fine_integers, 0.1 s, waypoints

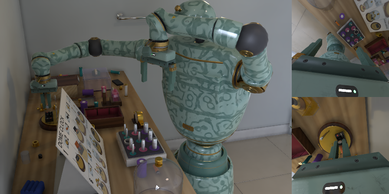R 522 -549 852, 1 4 -100, 77 -64 -2, 13. L 413 20 1092, 0 0 -100, 0 -100 0, 110. Base. Camera 1188 649 1493, -68 -60 -42, -66 75 1
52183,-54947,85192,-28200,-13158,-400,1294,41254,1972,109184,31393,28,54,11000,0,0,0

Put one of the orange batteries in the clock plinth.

52895,-55097,83646,-27404,-14738,-667,0,41292,1945,109191,31386,40,39,11000,-39,41,3
